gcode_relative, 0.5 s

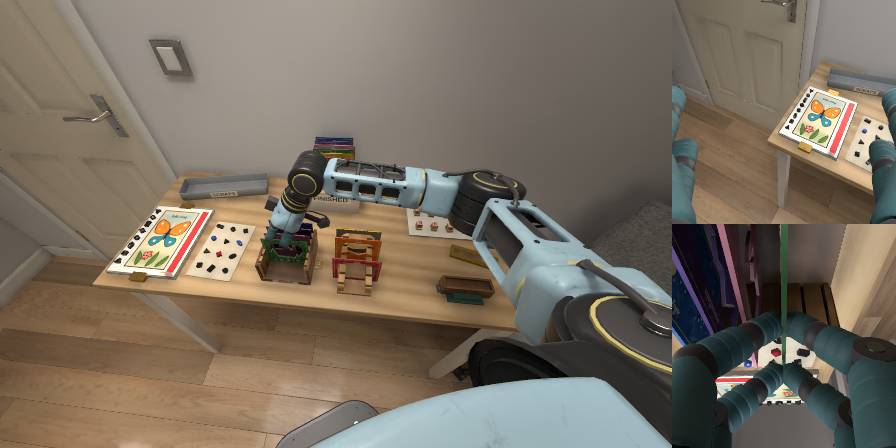R 533 -53 928, 20 39 -90, -87 49 2, 0, tips 19 -6 131, 19 7 131, -19 5 131, -19 -6 130. L 413 404 1244, 93 -4 -36, -4 -100 1, 112, tips 19 66 131, 19 -66 131, -19 -66 131, -19 66 131. Base. Head -24 49. Camera 124 -31 1419, 60 -27 -75, -41 -91 0

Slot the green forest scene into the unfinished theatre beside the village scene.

T1 G91 G1 X-1.7 Y0.7 Z-0.5
T1 M100 (thumb) 0.0 -9.8 4.2
T1 M100 (index) 0.0 16.8 8.3
T1 M100 (middle) 0.0 15.7 7.5
T1 M100 (ring) 0.0 -14.5 7.4
